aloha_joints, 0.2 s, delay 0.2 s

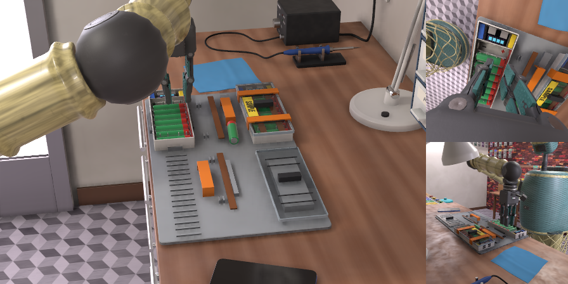R joints 114 3 81 93 -66 -82 -7, 611 263 67, 0 -1 -100, 100 7 0, 26. Torso joints 493. Camera 618 -1033 713, 4 86 -51, 100 -6 -2
[1.995, 0.045, 1.414, 1.616, -1.152, -1.437, -0.130, 0.23, 0.493]

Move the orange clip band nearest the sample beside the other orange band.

[1.956, 0.004, 1.397, 1.402, -1.170, -1.475, -0.292, 0.23, 0.492]
